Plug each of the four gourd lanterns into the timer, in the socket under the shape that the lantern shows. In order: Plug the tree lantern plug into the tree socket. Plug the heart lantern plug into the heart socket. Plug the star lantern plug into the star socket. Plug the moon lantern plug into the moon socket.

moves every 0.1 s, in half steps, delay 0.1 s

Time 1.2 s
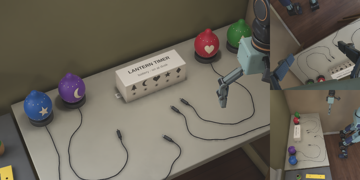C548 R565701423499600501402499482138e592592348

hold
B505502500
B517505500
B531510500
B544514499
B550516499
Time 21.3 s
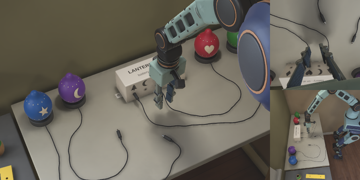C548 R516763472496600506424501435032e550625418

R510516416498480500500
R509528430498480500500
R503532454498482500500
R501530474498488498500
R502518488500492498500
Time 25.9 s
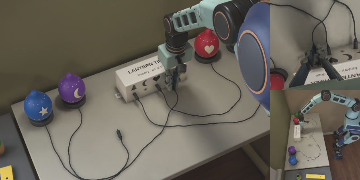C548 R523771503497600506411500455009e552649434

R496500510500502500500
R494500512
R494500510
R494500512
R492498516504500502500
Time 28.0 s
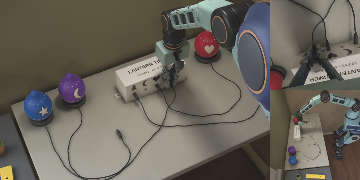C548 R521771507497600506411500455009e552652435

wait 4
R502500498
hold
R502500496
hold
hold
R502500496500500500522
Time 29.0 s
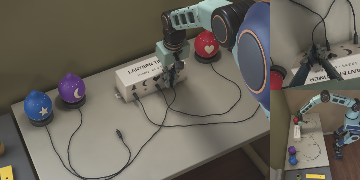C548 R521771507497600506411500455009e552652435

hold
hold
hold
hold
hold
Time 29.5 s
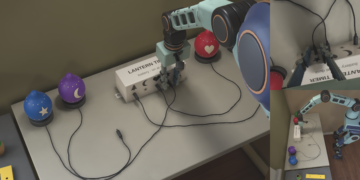C548 R522771506497600506411500455032e552652435

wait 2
R500480498
R498462492
R481454472
R461460449
R443476433
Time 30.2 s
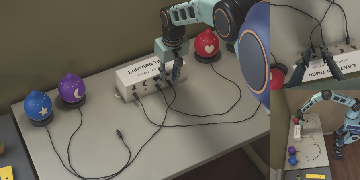C548 R517763500496600507411500455032e550643430

R434494427500502498500
R432504425
R432502425498502500500
R430502425
R430502423
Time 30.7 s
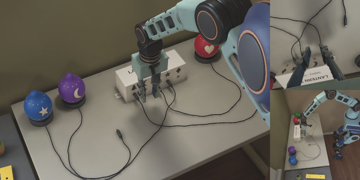C548 R501762482497600506410500457032e541637422

R430502423500502500500
R432506425
R439516433
R447526443
R463532461
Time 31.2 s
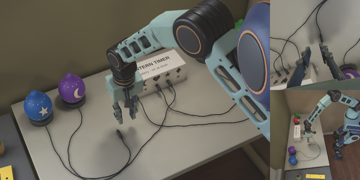C548 R482766460497600506409500458032e528636410

R480532476
R492518492
R498506498
hold
R500500500500502500500
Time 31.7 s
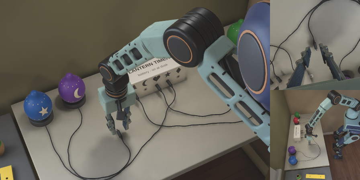C548 R479770457497600506409500458032e525639409

R500500500
hold
hold
R500510500
R500522500
R500530500
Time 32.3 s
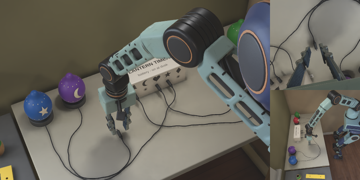C548 R479772457497600506409500458032e524640409

R500532500
R498526500
R498518500
hold
hold
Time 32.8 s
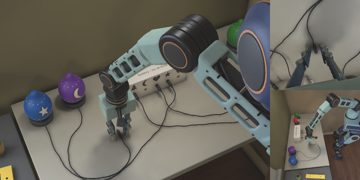C548 R478778457497600506409500458032e523644411

R500504500500500500468
hold
hold
hold
R502500500
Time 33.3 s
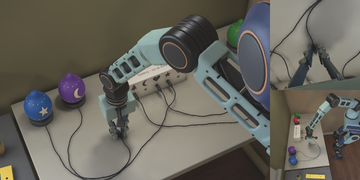C548 R478778457497600506409500458010e523644411

hold
hold
hold
hold
hold
R502480504
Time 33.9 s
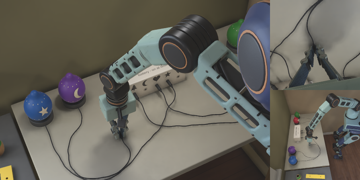C548 R479778457497600506409500458009e523644411

R508458512
R527444529498498500500e524466504
R543446547e534468513
R557466563e543484529
R566488573500498500500
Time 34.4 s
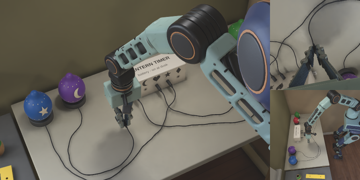C548 R485767465497600506409499458009e530637413

R570498577
R570500579502498500500
R560512577
R544520573
R519526558500498500500
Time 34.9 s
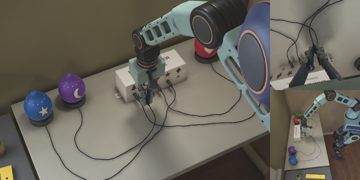C548 R502767484497600506410500456009e539640423

R501524534
R494516514
hold
R500500500502500500500
hold
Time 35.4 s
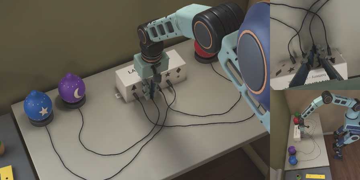C548 R504772493497600506411500455009e541649428

hold
R496500504
R494500510
R494500510
R496498512
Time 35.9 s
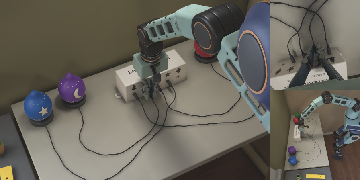C548 R503772494497600506411500455009e541650428

R494498512
R492498514502500500500
R490498520504500502500
R489496526506500504500
R485494532508500504500
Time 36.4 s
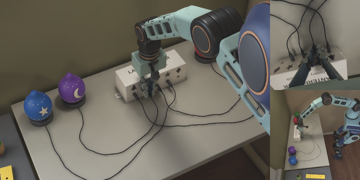C548 R503771495498600505411500455009e540653429

R483494536510500504500
R481494538
R481494540
R481494540512500508500
hold
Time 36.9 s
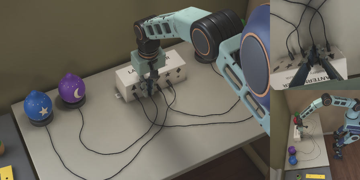C548 R502771496498600505411500455009e540654430

hold
hold
R488496522508500504500
R494498510506500502500
R498500504504500502500
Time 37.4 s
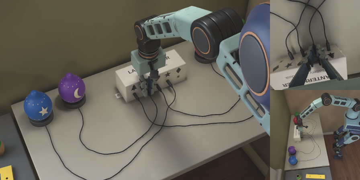C548 R502771497497600506411500455009e540653429

R502500498502500500500
R502500498500500500500
hold
hold
R502500496498500500522
hold
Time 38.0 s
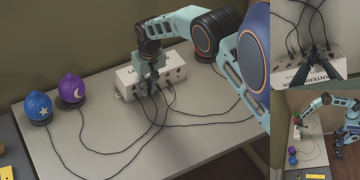C548 R502771497497600507411500455010e540652429

R502500498500500500500
hold
hold
hold
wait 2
R500482498
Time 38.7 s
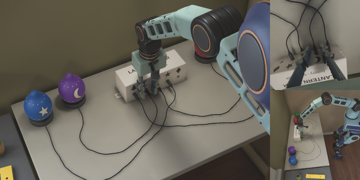C548 R502771496497600506411500455032e541652429

R502458496
R508434486
R513422472
R521426456
R527438445
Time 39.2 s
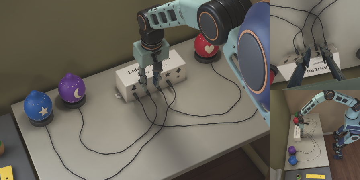C548 R505755490496600507411500455032e544636423

R523456454
R515470470
R508486486
R502496496
hold
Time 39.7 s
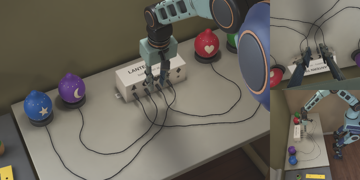C548 R509747483497600507411500455032e547626417

hold
hold
hold
hold
hold
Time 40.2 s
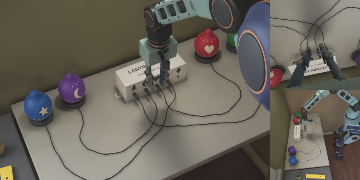C548 R509748483497600506411500455032e547626417

hold
hold
hold
hold
hold
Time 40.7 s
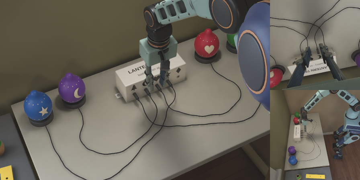C548 R509748483497600506411500455032e547626417

done
